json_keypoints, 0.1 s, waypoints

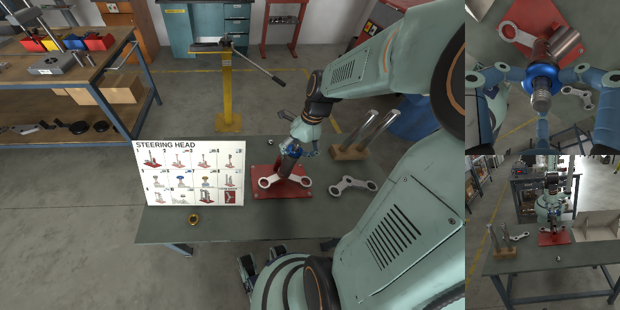R 351 -118 253, 0 0 -100, 8 -100 0, 47, tips 0 -32 135, 27 15 134, -27 16 133. Base. Camera 45 192 734, 57 -14 -81, -24 -97 0
{"arm": {"points": [351.7, -118.3, 372.8, 348.4, -84.5, 252.9, 354.0, -151.4, 252.6], "thumb": [0.0, -32.5, 135.2], "index": [27.3, 15.4, 133.5], "middle": [-26.7, 15.5, 133.1]}, "base": [0.0, 0.0, 0.000]}

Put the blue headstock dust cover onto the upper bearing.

{"arm": {"points": [350.8, -117.0, 365.7, 348.0, -91.3, 245.6, 352.5, -144.1, 245.9], "thumb": [0.0, -29.4, 134.2], "index": [24.4, 13.4, 132.6], "middle": [-23.6, 14.6, 132.1]}, "base": [0.1, -0.1, 0.000]}
